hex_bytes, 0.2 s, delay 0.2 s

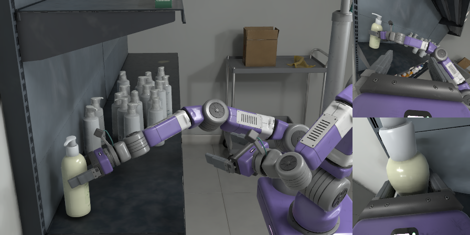R -329 635 1182, -88 31 -36, -37 0 93, 78. L 122 494 1072, -66 7 75, 70 -28 65, 94. Camera 774, 0 35 94, 100 1 0

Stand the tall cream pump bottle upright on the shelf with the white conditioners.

7CF7FC81081C7FB7F43A48008007FF800800800000
